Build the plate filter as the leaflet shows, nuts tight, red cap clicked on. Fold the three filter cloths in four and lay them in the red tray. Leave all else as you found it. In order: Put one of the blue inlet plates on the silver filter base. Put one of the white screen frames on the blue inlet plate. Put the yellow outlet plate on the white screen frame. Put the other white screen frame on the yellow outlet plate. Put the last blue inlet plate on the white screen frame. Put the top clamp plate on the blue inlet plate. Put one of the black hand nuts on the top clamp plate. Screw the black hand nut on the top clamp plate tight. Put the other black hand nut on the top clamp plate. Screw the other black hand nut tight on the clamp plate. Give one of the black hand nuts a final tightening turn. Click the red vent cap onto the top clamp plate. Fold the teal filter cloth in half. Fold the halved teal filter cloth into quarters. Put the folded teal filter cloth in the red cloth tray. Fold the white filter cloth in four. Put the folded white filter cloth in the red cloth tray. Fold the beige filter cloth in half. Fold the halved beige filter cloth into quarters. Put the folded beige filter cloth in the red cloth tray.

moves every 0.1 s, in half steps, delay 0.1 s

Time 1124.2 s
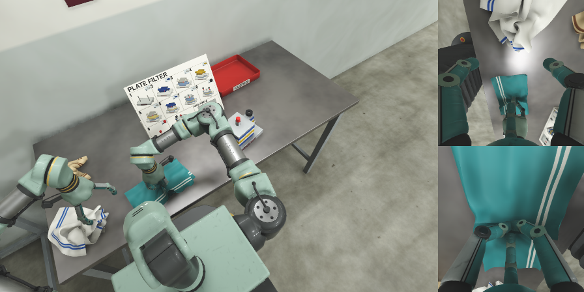C555 R428726360500600500520500402000t500495646i505502646m488506646e492648383 L384690326501600500411500545120t500568646i559466647m441466646e349639266

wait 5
R503498497
R503492497
R503486497
R503478497
R504470499
R504464499
R502460499
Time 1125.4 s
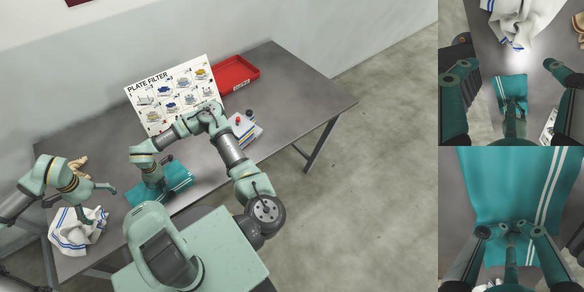C555 R428723359501600500521500402000t500495646i505502646m488506646e492646383 L384690326501600500411500545120t500568646i559466647m441466646e348639266

R502456499
R502452499
R502450499
R502446499
R504448499
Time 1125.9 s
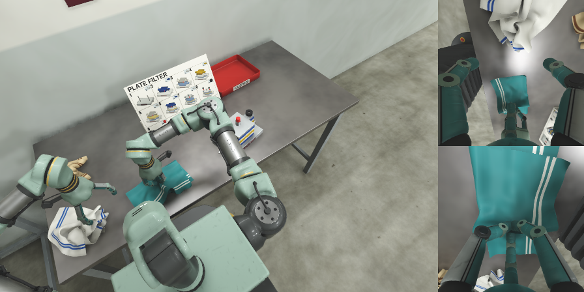C555 R428715360501600500520500402000t500495646i505502646m488506646e493640383 L384690326501600500411500545120t500568646i559466647m441466646e348639266

R504460499
hold
hold
hold
R502496499
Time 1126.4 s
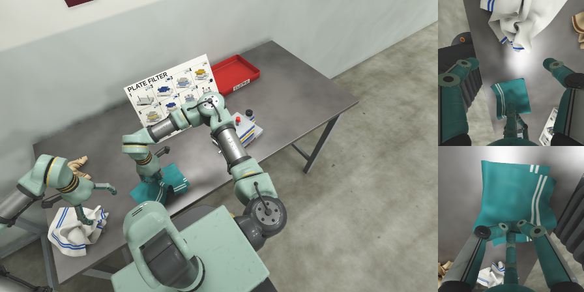C555 R428709359501600500521500402000t500495646i505502646m488506646e493637383 L384690326501600500411500545120t500568646i559466647m441466646e349639266

hold
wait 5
R504490499
R504480499
R504464499
R502452499
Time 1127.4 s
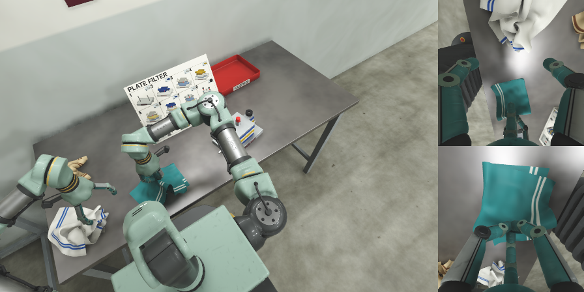C555 R428707359501600500521500402000t500495646i505502646m488506646e493635383 L384690326501600500411500545120t500568646i559466647m441466646e348639266

R502442499
R502434499
R504430499
R504428499
R504428499
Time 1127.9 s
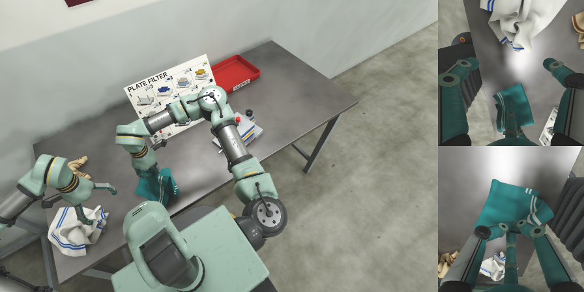C555 R428695359501600500521500402000t500495646i505502646m488506646e494628382 L384690326501600500411500545120t500568646i559466647m441466646e349639266

R502428499
R502428499
R502428499
R504434499
R504444499
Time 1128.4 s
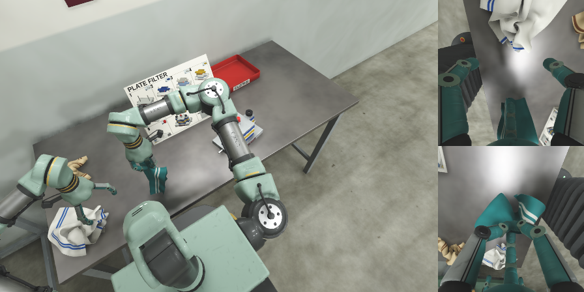C555 R428682360501600500521500402000t500495646i505502646m488506646e496619379 L384690326501600500411500545120t500568646i559466647m441466646e349639266

R504454499
R504466499
R502478499
R504488499
hold
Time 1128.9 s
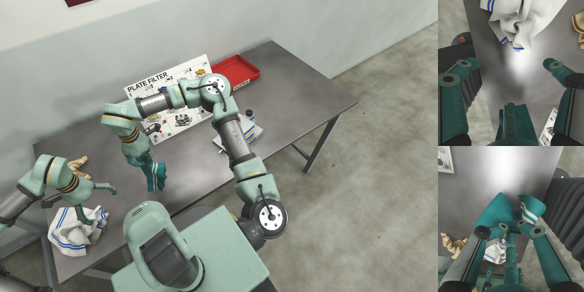C555 R428675360501600500521500402000t500495646i505502646m488506646e496615378 L384690326501600500411500545120t500568646i559466647m441466646e348639266

hold
hold
hold
hold
hold
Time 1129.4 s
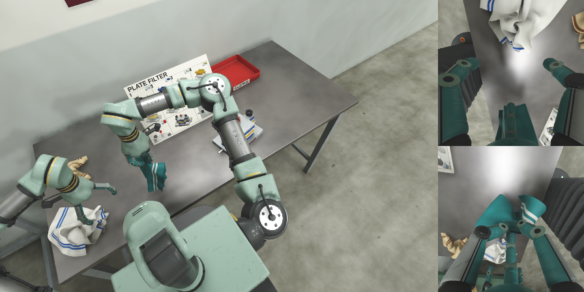C555 R428675359501600500521500402000t500495646i505502646m488506646e496615378 L384690326501600500411500545120t500568646i559466647m441466646e348639266

hold
hold
hold
hold
hold
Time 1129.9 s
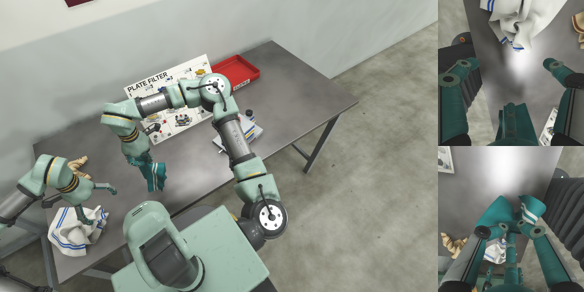C555 R428675360501600500521500402000t500495646i505502646m488506646e496615378 L384690326501600500411500545120t500568646i559466647m441466646e348639266

hold
hold
hold
hold
hold
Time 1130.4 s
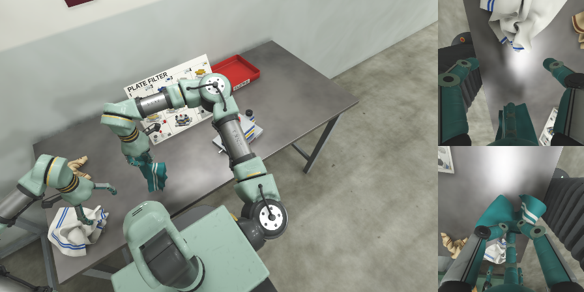C555 R428675360501600500521500402000t500495646i505502646m488506646e496615378 L384690326501600500411500545120t500568646i559466647m441466646e348639266

hold
R504496500
R504488500e500490500 L504488499e501490504
R504474500e500476500 L504474499e501476504
R502454499e497458499 L504454499e501456504
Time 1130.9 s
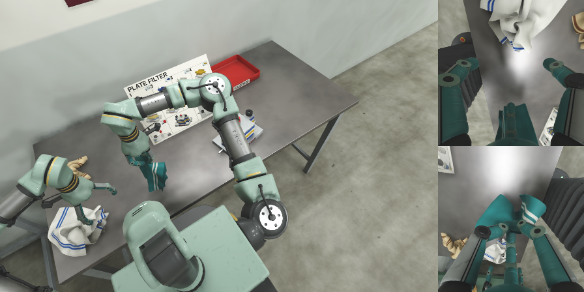C555 R429674360501600500521500402000t500495646i505502646m488506646e496614378 L384689326501600500411501545120t500568646i559466647m441466646e349637266

R502438499e497444499 L504438499e501442504
R502428499e497436497 L504426499e501434504
R504426499e499436498 L502426499e502434506
R504434499e497440499 L502432499e502438506
R504438499e498444501 L502436499e501442504
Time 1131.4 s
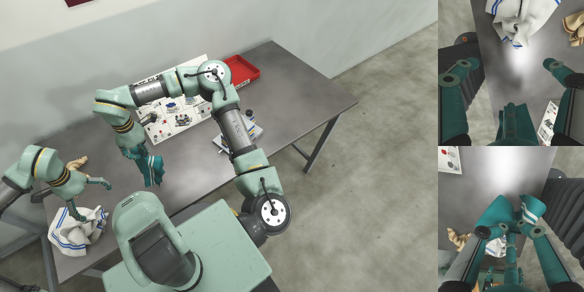C555 R428663360501600500521500402000t500495646i505502646m488506646e496604377 L384678326501600500411500545120t500568646i559466647m441466646e349628266

R504440499e498444501 L504440499e501442504
R504440499e498444501 L504440499e501442504
R504442499e498446501 L504442499e501444504
R504446499e496450501 L504446499e501448504
R504458499e495460504 L502458499e500458504
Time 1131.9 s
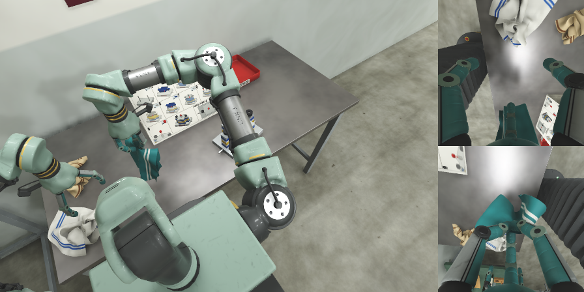C555 R428650360501600500521500402000t500495646i505502646m488506646e496590377 L384665326501600500411500545120t500568646i559466647m441466646e349614266

Re495476504
hold
hold
L504498499
hold
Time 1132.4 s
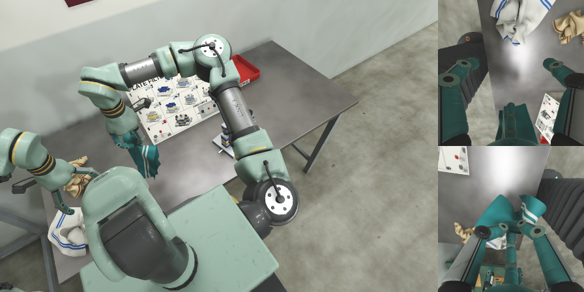C555 R428648360501600500521500402000t500495646i505502646m488506646e496587378 L384663326501600500411501545120t500568646i559466647m441466646e348611266

hold
R504496499
hold
B499498502
B496494507
B493488514
B489483521
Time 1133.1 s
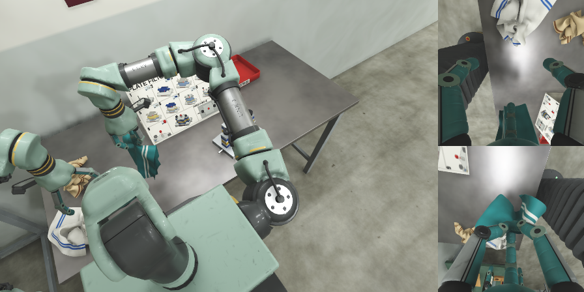C555 R428648359501600500522500402000t500495646i505502646m488506646e497587378 L384663325501600500410501544120t500568646i559466647m441466646e351611263

B486477528
B482472535
B480466541
B477462546
B475457552
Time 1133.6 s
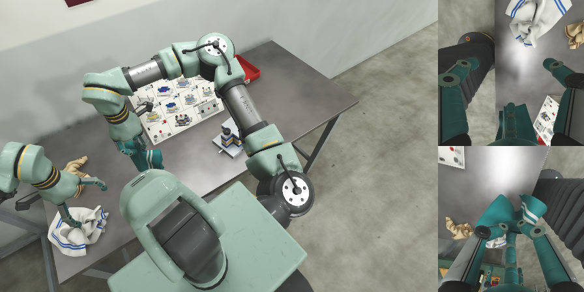C555 R434647352501600500533500405000t500495646i505502646m488506646e500587380 L394663314501600500406500533120t500568646i559466647m441466646e369611248

B472453557
B470448562
B468444566
B466441571
B465438574
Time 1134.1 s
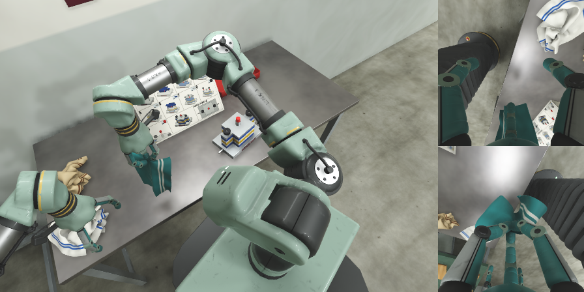C555 R443648343501600500550500413000t500495646i505503646m488506646e503587382 L411663298501600500401501515120t500568646i559466647m441466646e396611230

B464435577
B463433579
B462432581
B462431582
B462430583
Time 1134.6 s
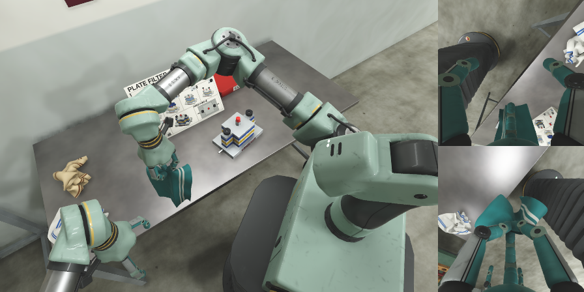C555 R461647333501600501573500432000t500495646i505503646m488505646e507587387 L444663280500600500401500485120t500568646i559466647m441466646e455611209

B461430583
B461430583
B462431582
B463432580
B463434578
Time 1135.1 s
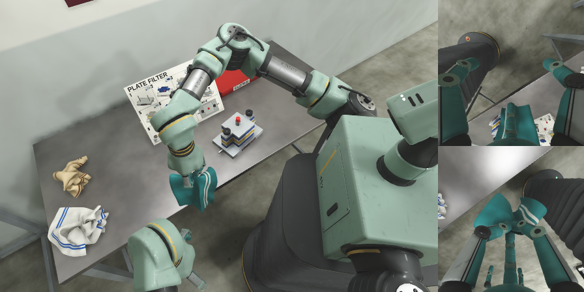C555 R481647328500600501589500455000t500495646i505503646m488505646e509587393 L480662273500600501409500458120t500568646i559466647m441466646e510611208

B464436576
B466439573
B468443568
B469447564
B471450560
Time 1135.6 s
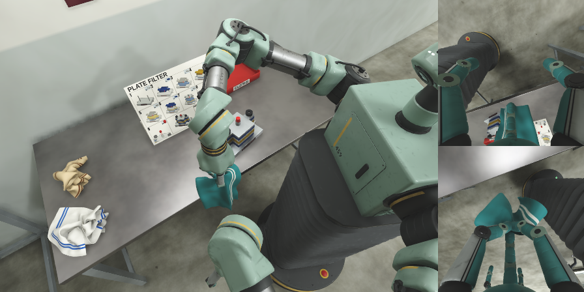C555 R498647329500600501597500477000t500495646i504503646m487505646e510587398 L509662275500600501421500438120t500568646i559466647m441466646e548611216

B473454555
B476459549
B479464543
B482469537
B484475531
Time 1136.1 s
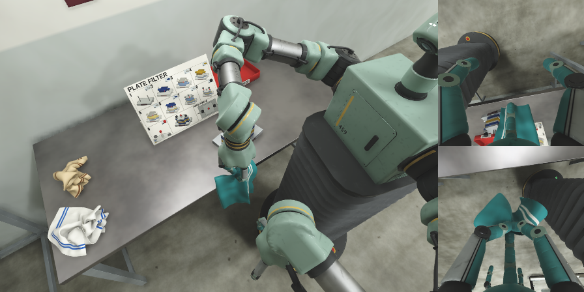C555 R511647333500600501600500497000t500495646i504503646m487504646e509587403 L533662282500600500435500424120t500568646i559466647m441466646e585611233

B487480525
B491485518
B495491511
hold
hold
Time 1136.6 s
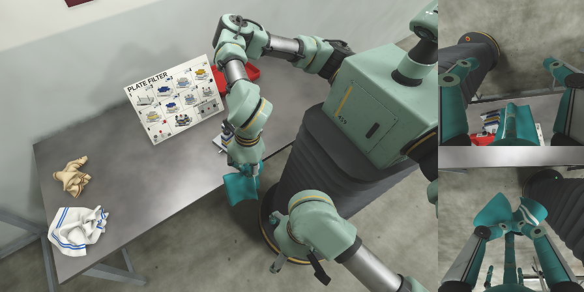C555 R515647335500600501600500503000t500495646i504504646m487504646e509587404 L541662285500600500440500420120t500568646i559466647m441466646e594611239

hold
hold
hold
hold
hold
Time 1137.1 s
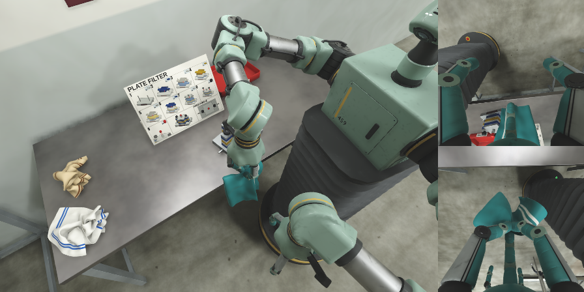C555 R515647334500600501600500503000t500495646i504504646m487504646e509587404 L541663284500600501441501420120t500568646i559466647m441466646e594611239

hold
hold
L501498502
hold
hold
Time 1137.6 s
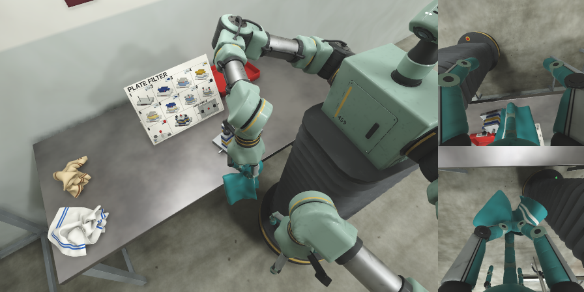C555 R515647334500600501600500503000t500495646i504504646m487504646e509587404 L541663285500600501441500420120t500568646i559466647m441466646e594611239

hold
hold
hold
hold
hold
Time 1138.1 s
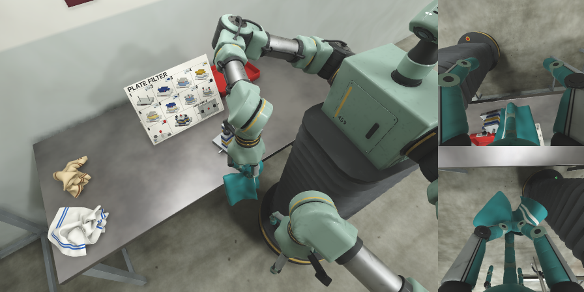C555 R515647334500600501600500504000t500495646i504504646m487504646e509587404 L541663285500600501441500420120t500568646i559466647m441466646e594611239

hold
hold
hold
hold
hold
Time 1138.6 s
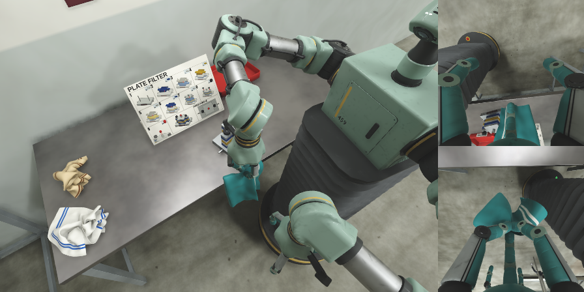C555 R515647334500600501600500503000t500495646i504504646m487504646e509587404 L541663285500600501441500420120t500568646i559466647m441466646e594611239

hold
hold
hold
hold
hold
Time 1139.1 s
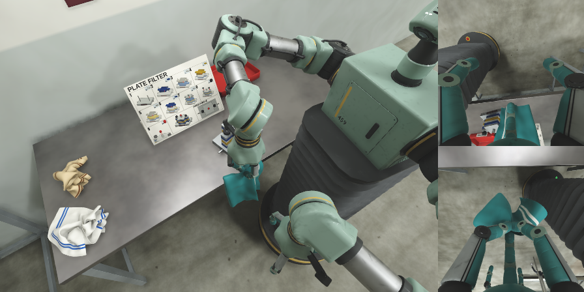C555 R515647334500600501600500503000t500495646i504504646m487504646e509587404 L541663285500600501441500420120t500568646i559466647m441466646e594611239

hold
hold
hold
hold
hold
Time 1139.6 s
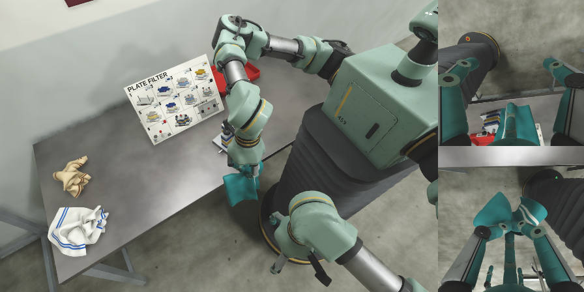C555 R515647334500600501600500503000t500495646i504504646m487504646e509587404 L541663285500600501441500420120t500568646i559466647m441466646e594611239

hold
hold
hold
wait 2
R499496515500502500500
R498494529500504500500
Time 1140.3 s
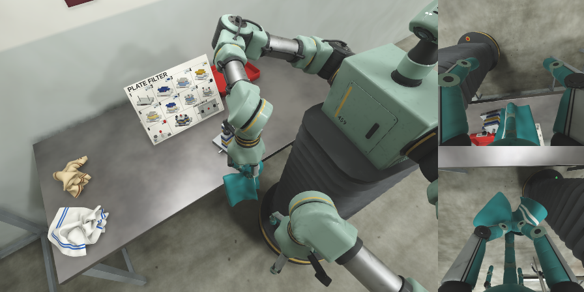C555 R515647334500600501600500503000t500495646i504504646m487504646e509587404 L541663285500600501441500420120t500568646i559466647m441466646e594611239

R494492552500508500500
R494490569500510500500
R491488585500512500500
R491488595500514500500
R492488602500516500500
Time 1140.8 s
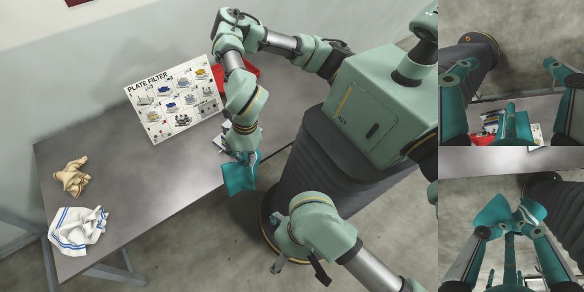C555 R514646346500600501600500497000t500495646i504504646m487504646e508586416 L541663285500600501441500420120t500568646i559466647m441466646e594611239

R492488603500516500500
R494488603500516500500
R496488602500516500500
R497488604500516500500
R497490604500516500500
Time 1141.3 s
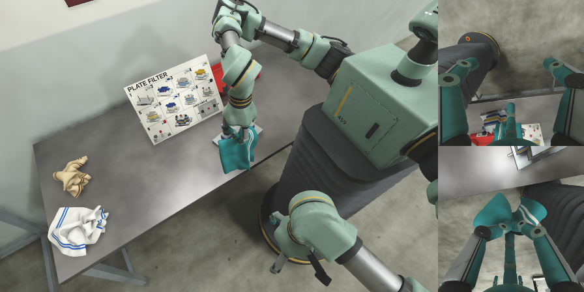C555 R512644364500600500599500487000t500495646i504503646m487505646e509586432 L541663285500600501441500420120t500568646i559466647m441466646e594611239

R499490603500516500500
R500492603500516500500
R500492601500516500500
R500492601500516500500
R502494600502516499500
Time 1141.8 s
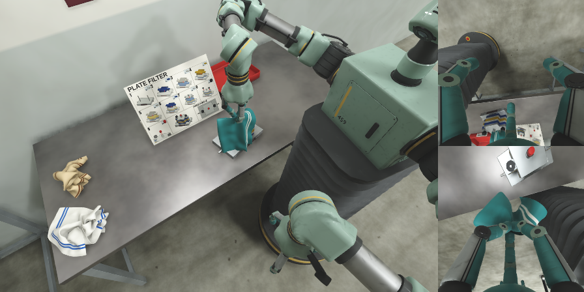C555 R511643386500600500597500475000t500495646i504503646m487505646e515589456 L541662285500600501441500420120t500568646i559466647m441466646e594611239

R502496600502516499500
R504498601502518499500
R504498601500520500500
R507498602500522500500
R509498602500522500500
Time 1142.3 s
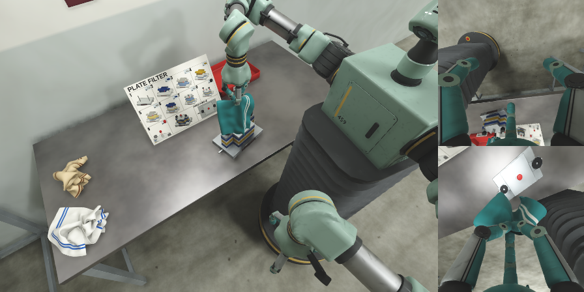C555 R511643406500600500593500463000t500495646i504503646m487505646e524593474 L541663285500600501441500420120t500568646i559466647m441466646e594611239

R511496601500522500500
R512496600502520499500
R514498599502520499500
R514498599502520499500
R515498601500522500500
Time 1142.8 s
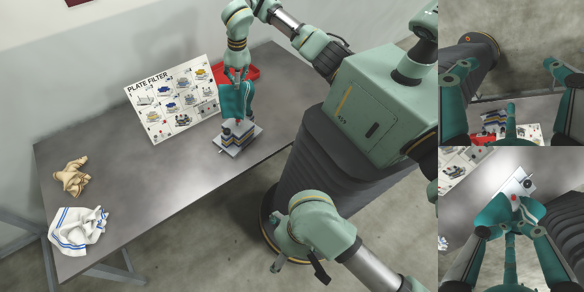C555 R513643425500600500587500451000t500495646i505503646m487505646e536601490 L541662285500600500441500420120t500568646i559466647m441466646e594611239

R517496601500522500500
R519496600502522499500
R519496595502522499500
R517498579503518501500
R514498559503514501500
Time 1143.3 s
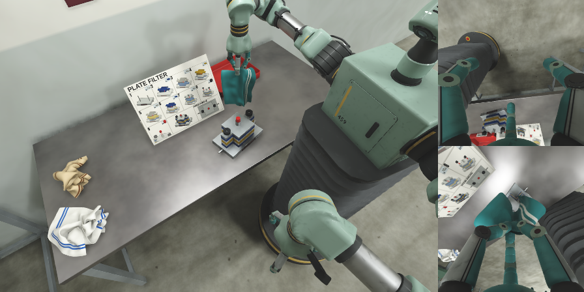C555 R516643443500600499580499439000t500495646i505503646m488505646e546611498 L541662285500600500441500420120t500568646i559466647m441466646e594611239

R510498543503510501500
R509496535502508499500
R508496533500508500500
R509498531500506500500
R510498526500506500500
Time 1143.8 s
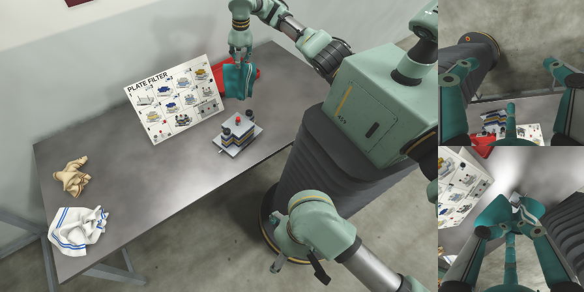C555 R517643452500600500575500434000t500495646i505503646m488505646e553618502 L541663285500600500441500420120t500568646i559466647m441466646e594611239

R509498522500506500500
R508496521502506499500
R507496519
R507496519502504499500
R507496519500504500500
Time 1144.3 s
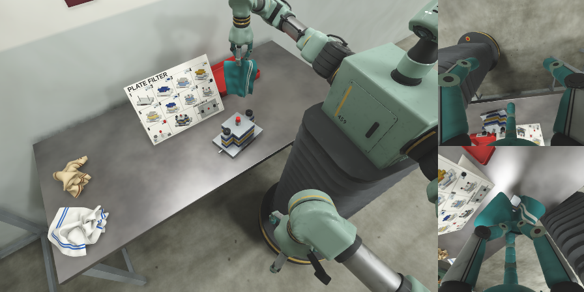C555 R518643457500600500573500431000t500495646i505503646m488505646e556619504 L541662285500600500441500420120t500568646i559466647m441466646e594611239

R507496519500506500500
R509496518
R508498516500504500500
R508498521500506500500
R512502538500510500500e540494515 Le500500500
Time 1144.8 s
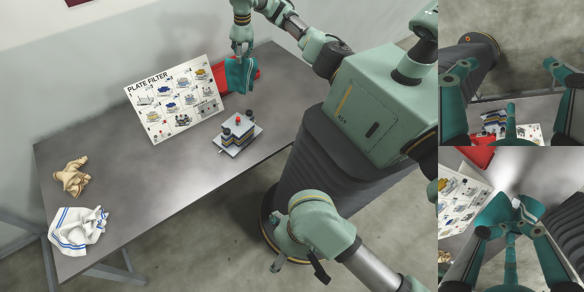C555 R519643460500600500571500429000t500495646i505503646m488506646e559619505 L541662285500600500441500420120t500568646i559466647m441466646e594611239

R517506562501516502500e565492520
R524514581501522502500e586488525
R530518589501524502500e595490524
R530524591500524500500e595486519
R532528590500524500500e593482514
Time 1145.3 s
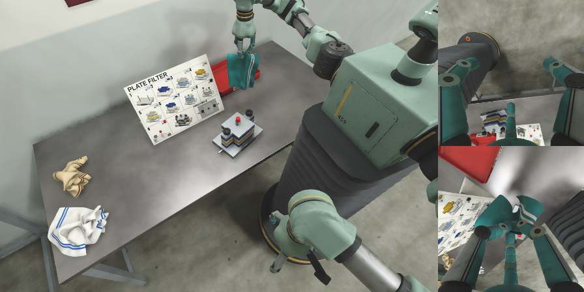C555 R523646475500600500561500420000t500495646i505503646m488506646e576617510 L541662285500600500441500420120t500568646i559466647m441466646e594611239

R532532590502524499500e592478510
R532534590503524501500e586482506
R532534590503524501500e576492503
R534536590501524502500e569506502
R534538590500524500500
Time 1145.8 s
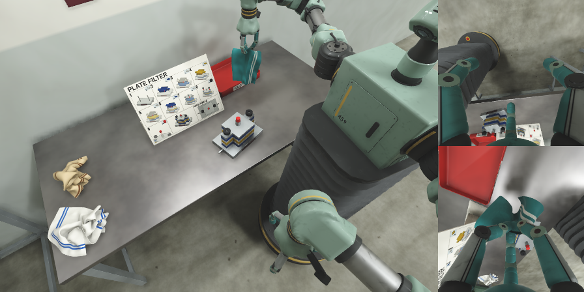C555 R528653493500600500547500412000t500495646i505503646m488506646e593615511 L541662285500600500441500420120t500568646i559466647m441466646e594611239

R533540588500524500500
R532540589500524500500
R532540589501524502500
R532538589501524502500
R532536589503524501500
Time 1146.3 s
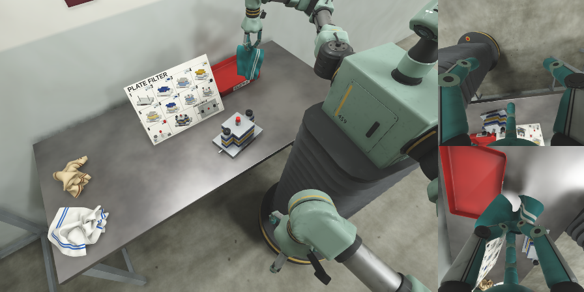C555 R534662510500600499532499405000t500495646i505503646m488506646e603617511 L541662285500600500441500420120t500568646i559466647m441466646e594611239

R530534591502520499500e523518498
R530534591502516499500
R528532590
R528532590500508500500
R527532588500508500500
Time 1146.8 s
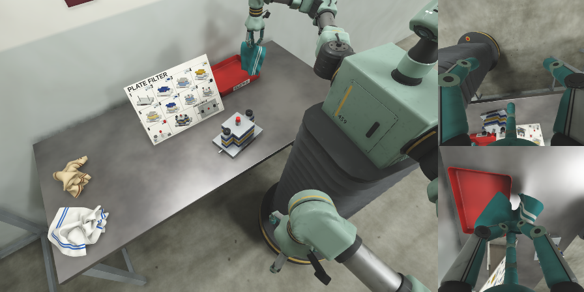C555 R539669528500600500522500402000t500495646i505503646m489507646e606620511 L541662285500600500441500420120t500568646i559466647m441466646e594611239

R528532590500508500500
R528534590503508501500
R526534591503508501500
R525534589e477516502
R525534589502506499500e467516504
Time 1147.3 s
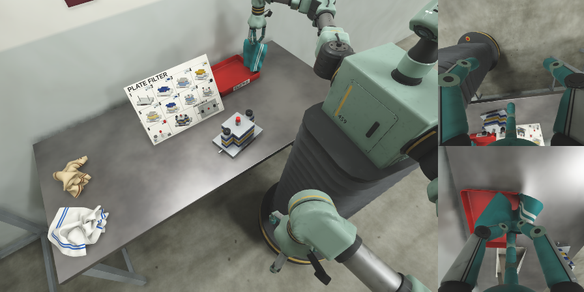C555 R544676546500600499516499401000t500495646i505503646m489507646e605621511 L541662285500600500441500420120t500568646i559466647m441466646e594611239

R525534589502508499500e459514505
R525534589502508499500e452514503
R522530581503508501500
R520524569
R519520555503504501500
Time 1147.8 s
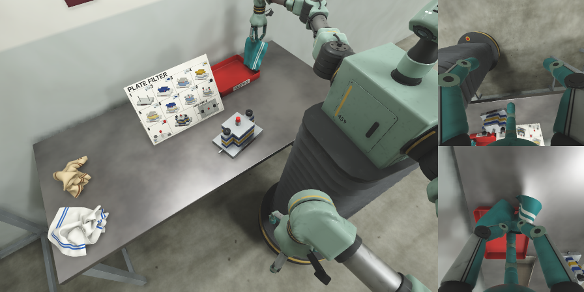C555 R548683563500600500512500401000t500495646i505503646m489507646e596624512 L541662285500600500441500420120t500568646i559466647m441466646e594611239

R513514540
R509506524500502500500
hold
R504498505
R504498500502500499500
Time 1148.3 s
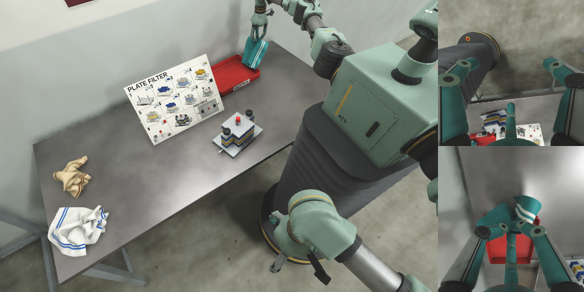C555 R549685568500600499511500401000t500495646i505503646m489507646e591624512 L541662285500600500441500420120t500568646i559466647m441466646e594611239

hold
hold
hold
hold
hold
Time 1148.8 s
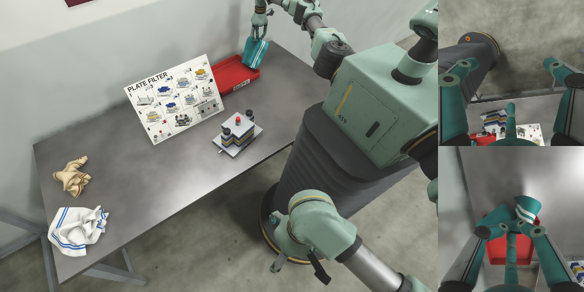C555 R549685568500600500511500401000t500495646i505503646m489507646e591625512 L541662285500600500441500420120t500568646i559466647m441466646e594611239

R501496497
R502496495
hold
R504496494
hold
